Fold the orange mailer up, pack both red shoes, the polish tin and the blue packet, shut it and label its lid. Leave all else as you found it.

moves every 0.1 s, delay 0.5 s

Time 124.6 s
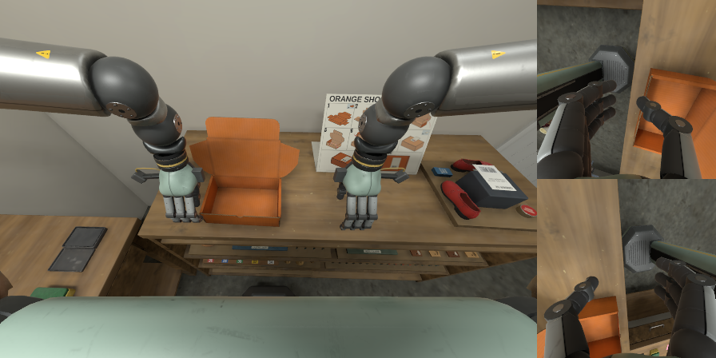C553 R552607303500598479500479402083t500449645i523550647m500550647r477550646e613513287 L452607302500598479500521598029t500524645i523477647m500477647r477477647e386513288 E500553

B496435499
B496432499
B496430498
B496428498
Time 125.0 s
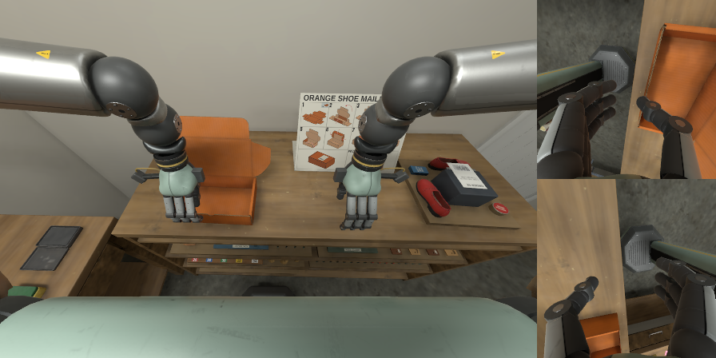C553 R552607303500598479500479402083t500449645i523550647m500550647r477550646e616513287 L452607302500598479500521598029t500524645i523477647m500477647r477477647e388513288 E500553

B496426498
B496428498
B496426498
B496427499
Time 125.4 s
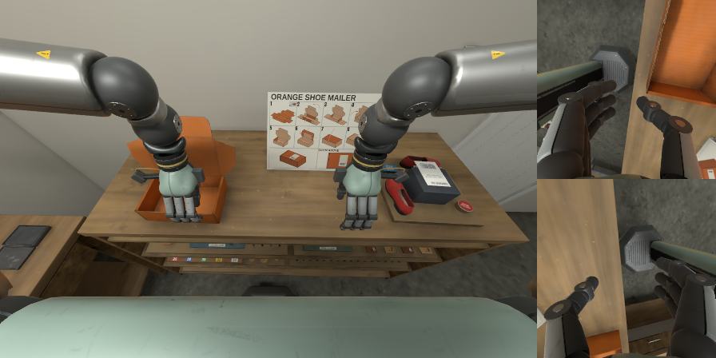C553 R552607303500598479500479402083t500449645i523550647m500550647r477550646e615513287 L451607302500598479500521598029t500524645i523477647m500477647r477477647e387513288 E500553

B496426498
B496428498
B496430498
B496431498
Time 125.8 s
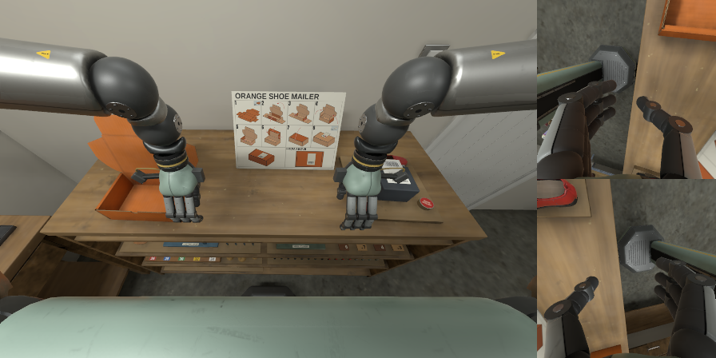C553 R552607303500598479500479402083t500449645i523550647m500550647r477550646e615513287 L451607302499598479500521598029t500524645i523477647m500477647r477477647e387513288 E500553

B497436498
B497437499
B497441499
B497443499
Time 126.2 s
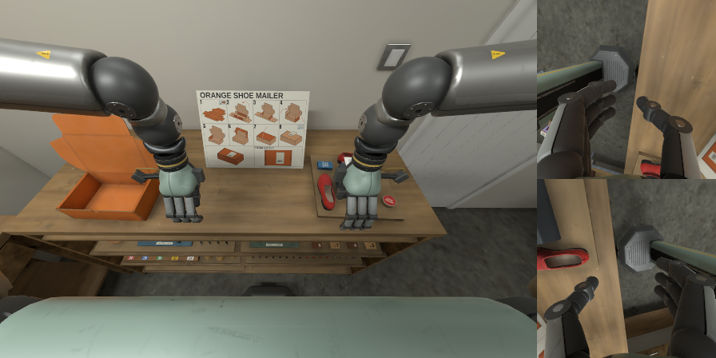C553 R552607303500598479500479402083t500449645i523550647m500550647r477550646e615513287 L451607302500598479500521598029t500524645i523477647m500477647r477477647e387513288 E500553

B497447499
B497451499
B498457499
B498461499
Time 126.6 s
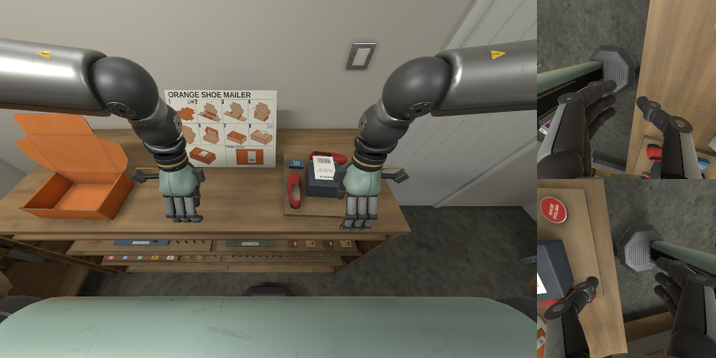C553 R552607303500598479500479402083t500449645i523550647m500550647r477550646e615513287 L451607302499598479500521598029t500524645i523477647m500477647r477477647e387513288 E500553

B498466499
B498471499
B499477499
B499482499
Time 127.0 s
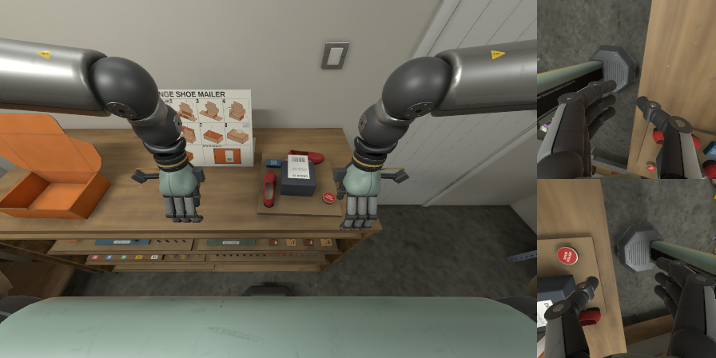C553 R551607303500598479500479402083t500449645i523550647m500550647r477550646e614513287 L451607302499598479500521598029t500524645i523477647m500477647r477477647e387513288 E500553

B499487500
B500493500
hold
hold
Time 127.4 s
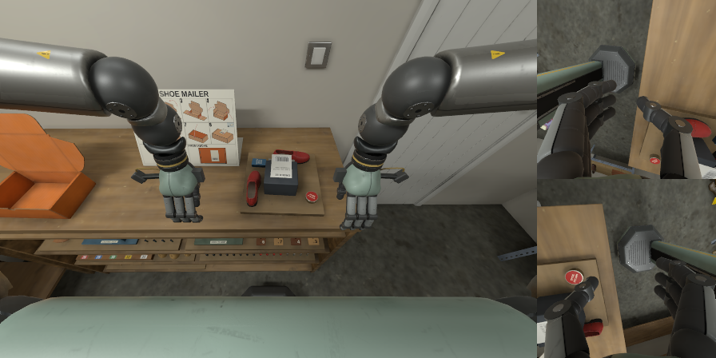C553 R551607303500598479500479402083t500449645i523550647m500550647r477550646e615513287 L451607302499598479500521598029t500524645i523477647m500477647r477477647e387513288 E500553

hold
hold
hold
hold
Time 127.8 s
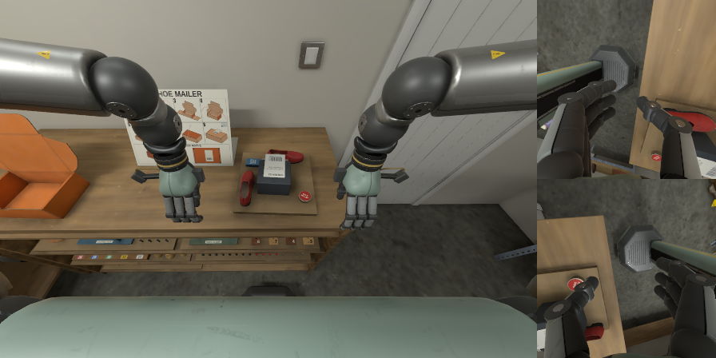C553 R551607303500598479500479402083t500449645i523550647m500550647r477550646e614513287 L451607302499598479500521598029t500524645i523477647m500477647r477477647e387513288 E500553

hold
hold
L511500516503519495500t500499500i500501500m500501500r500502500
L522501533505538490500t500496500i500505500m500505500r500505500
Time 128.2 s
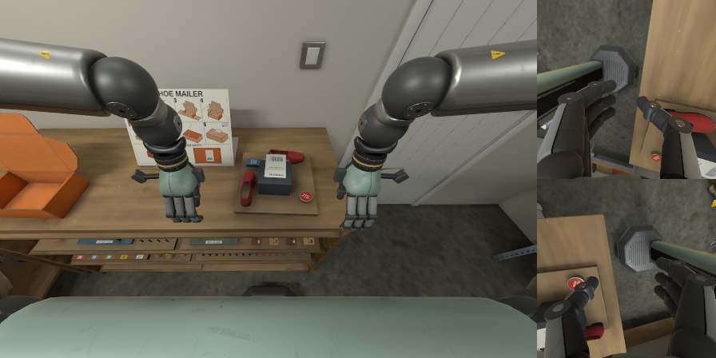C553 R552607303500598479500479402083t500449645i523550647m500550647r477550646e615513287 L452607302500598479500521598029t500524645i523477647m500477647r477477647e388513288 E500553

L527501541506546489500t500494498i500503499m500503499r500503499e526495518
L527501541507546490500t500499500i500501500m500501500r500501500e527493516
L527501540508546491500t500498500i500502500m500502500r500502500e527495516
L526501539509546492500t500493498i500504499m500504499r500504499e526497515
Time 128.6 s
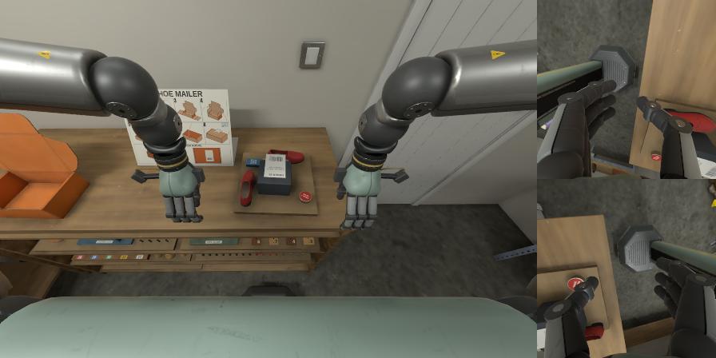C553 R552607303500598479500479402083t500449645i523550647m500550647r477550646e615513287 L453607305500598481511519598029t500524645i523477647m500477647r477477647e389513289 E500553

L526503540510547492500t500500501i500501500m500501500r500501500e527498514
L524507538510545493500t500498500i500501500m500501500r500501500e526500513
L518520528508538495500t500502501
L511530517507529497500
